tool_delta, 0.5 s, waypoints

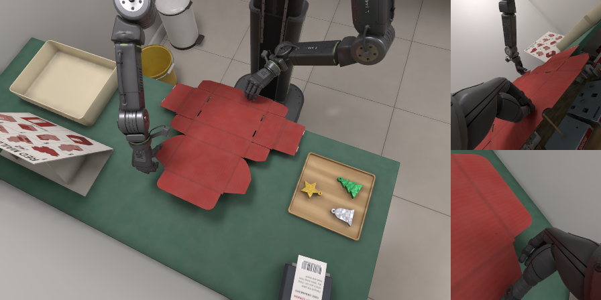R -308 804 259, 3 99 16, -18 17 -97, 49, tips 18 -26 96, 17 35 97, 4 36 96, -9 35 93, -17 32 78. L 2 872 553, -46 79 -41, 60 61 52, 0, tips 11 -41 101, 20 -39 104, 3 -42 105, -10 -42 102, -24 -44 92. Base. Camera 869, -9 93 35, 100 9 0

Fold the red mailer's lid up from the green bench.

R516489525511499495499t500500499i500500500m500500500r500501500l500501501 L500501500500500500500t503485492i497509496m501507496r500500500l500500500 B500500500
